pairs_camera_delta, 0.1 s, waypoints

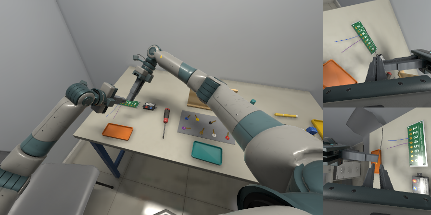R -163 -48 733, -52 84 16, 31 1 95, 16. L -202 -38 733, 31 1 95, 52 -84 -16, 1. Camera 1441, 0 -69 -72

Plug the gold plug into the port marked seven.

R: position x=-6 y=+10 z=+0 rotation rx=-0.1 ry=-0.1 rz=-0.2 | L: position x=-1 y=+0 z=+0 grip=-1
